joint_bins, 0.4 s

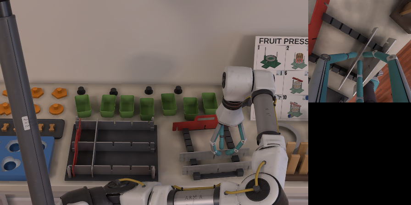R joints 82 137 -49 104 -63 99 -9, 280 -585 888, 0 0 -100, -97 22 0, 18, tips 0 -15 199, 13 8 199, -14 8 199. Torso joints 69. Base. Camera -563 -7 1980, 69 -27 -67, -34 -94 3

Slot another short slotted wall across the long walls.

128 128 128 128 128 128 128 16 128 132 128 125 126 128 130 126 128 128 128 128 128
